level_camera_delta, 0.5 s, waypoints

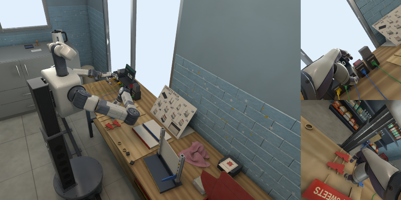R -234 1079 1304, 0 100 7, -80 5 -59, 28, tips 15 17 124, 15 76 126, 6 43 74, -10 40 66, -21 39 59. L -301 984 1716, 60 79 11, -76 61 -24, 64, tips 15 -7 124, 24 -86 126, 6 -87 125, -10 -40 66, -22 -39 60. Base. Camera 1176, 3 57 82, 100 -6 0

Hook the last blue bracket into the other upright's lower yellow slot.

R434510588516475524501t500500500i500500499m500500500r500500500l500500500 L500500500500500500501t500500500i500500500m500500500r500500500l500500500 B500500500
